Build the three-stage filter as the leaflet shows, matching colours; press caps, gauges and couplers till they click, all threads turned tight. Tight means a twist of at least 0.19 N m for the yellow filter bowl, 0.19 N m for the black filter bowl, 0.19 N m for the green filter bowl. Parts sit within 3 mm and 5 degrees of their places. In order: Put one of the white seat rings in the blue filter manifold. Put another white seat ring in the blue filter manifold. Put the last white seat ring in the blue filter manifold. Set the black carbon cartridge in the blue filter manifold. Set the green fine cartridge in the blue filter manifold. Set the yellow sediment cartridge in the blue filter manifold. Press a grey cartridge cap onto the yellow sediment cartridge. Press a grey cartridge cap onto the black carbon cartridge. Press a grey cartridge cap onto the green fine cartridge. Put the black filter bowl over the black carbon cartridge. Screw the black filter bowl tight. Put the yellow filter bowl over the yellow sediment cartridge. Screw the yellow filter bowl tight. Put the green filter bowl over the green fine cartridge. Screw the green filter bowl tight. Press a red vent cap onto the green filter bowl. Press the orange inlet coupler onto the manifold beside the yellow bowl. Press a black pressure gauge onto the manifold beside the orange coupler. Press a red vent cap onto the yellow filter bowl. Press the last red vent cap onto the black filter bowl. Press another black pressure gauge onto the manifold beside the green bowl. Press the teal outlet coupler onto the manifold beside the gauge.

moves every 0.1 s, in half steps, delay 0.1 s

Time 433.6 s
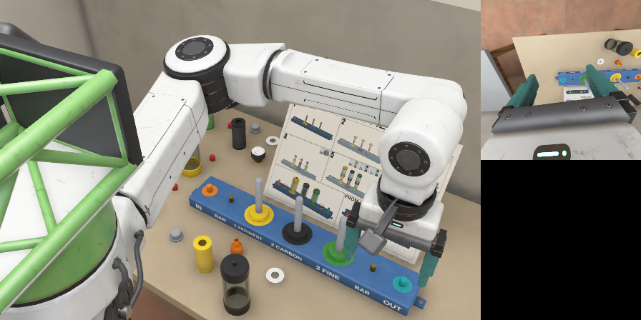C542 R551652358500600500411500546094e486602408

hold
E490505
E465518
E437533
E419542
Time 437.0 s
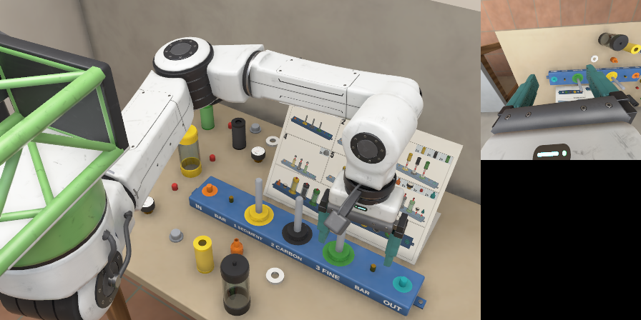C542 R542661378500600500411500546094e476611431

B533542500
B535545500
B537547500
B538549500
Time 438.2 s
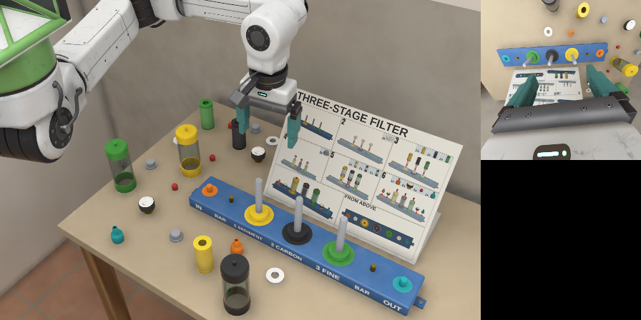C542 R510661448500600500411500546094e444611501

B526533500
B523529500
B519524500
B515520500
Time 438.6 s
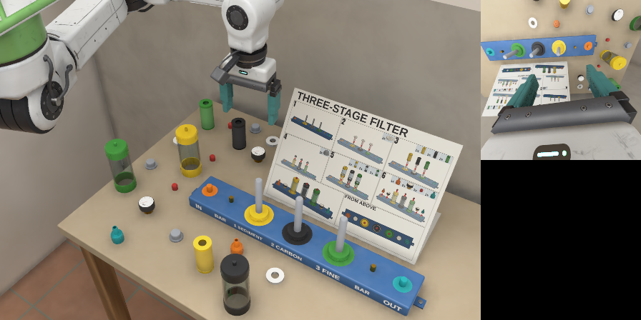C542 R502661464500600500411500546094e437611516

B512515500
B508509500
hold
hold
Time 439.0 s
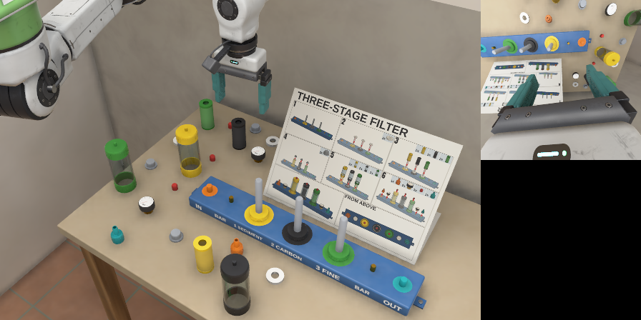C542 R500661471500600500411500546094e435611521

hold
hold
R491510511498496501500
R481522527494490502500
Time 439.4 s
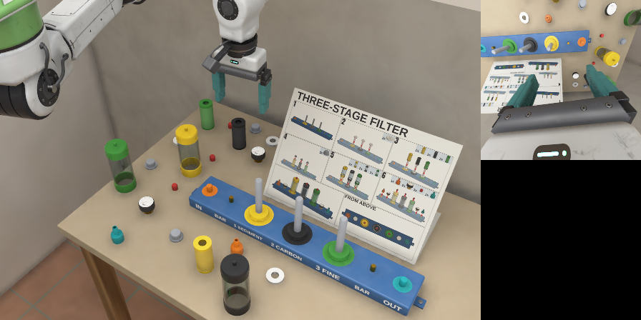C542 R499661470500600500411500546094e434611521

R467540547490484504500
R456552559488478505500
R451558566487474506500
R451560569485474505500e413546512
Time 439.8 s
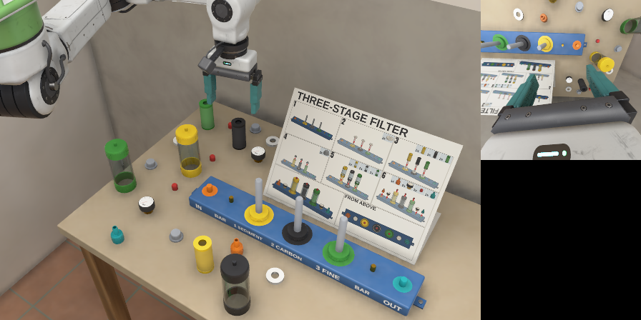C542 R492670481497600492406500533094e419621525

R451560569487476503500
R451560569487476503470
R453560570486474502500
R453560570486474502500
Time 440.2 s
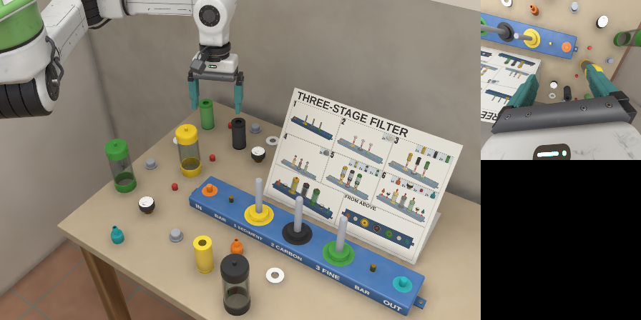C542 R482683496497598481401500515094e401632526

R451558569486474502500e429540488
R453560568484474500500
R454558569486474499500
R455560571486476499500
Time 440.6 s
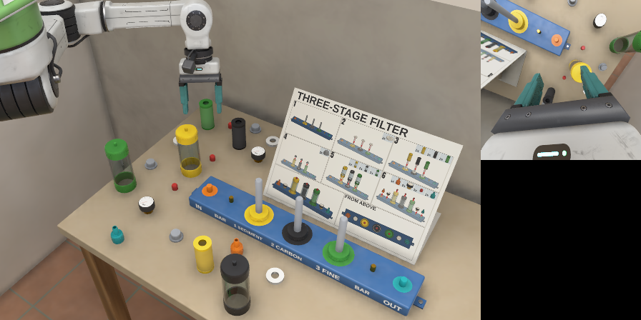C542 R472696511502595470400500496065e387641522

R455560571486476499500
R454562569486476499500e467536481
R456562568487476498500e473532481
R459566565489476496500e481536482
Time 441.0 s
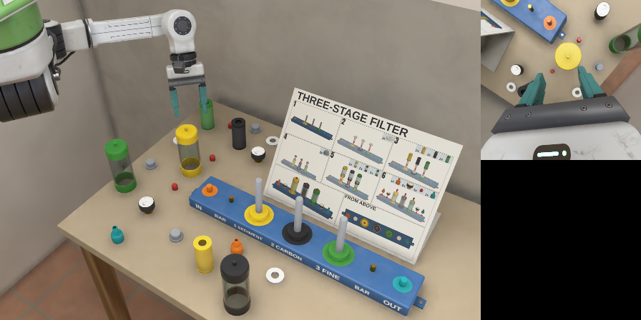C542 R462709526509591460402500478064e380649518

R462572563489476496500e493540482
R463576558489478496500e502540485
R468580549492482497500e515542487
R476582539495486497500e521538487
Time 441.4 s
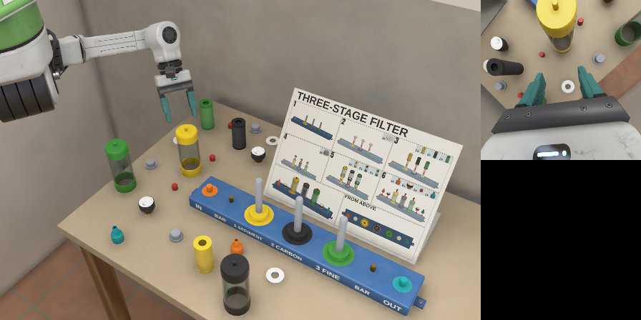C542 R454725539518587454407500462064e380658515

R487568525496492498500
R494548511499496498500
R498524501
R500508500
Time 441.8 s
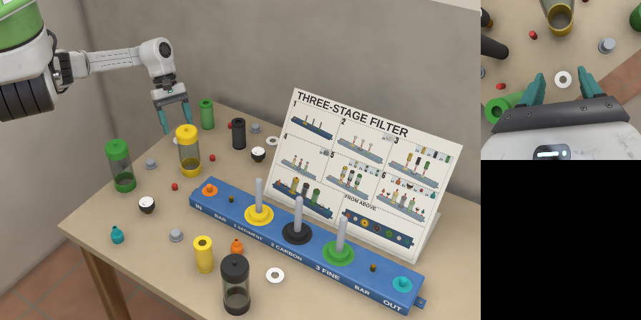C542 R451738543522585453410500457064e384663513

hold
hold
hold
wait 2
R500516500
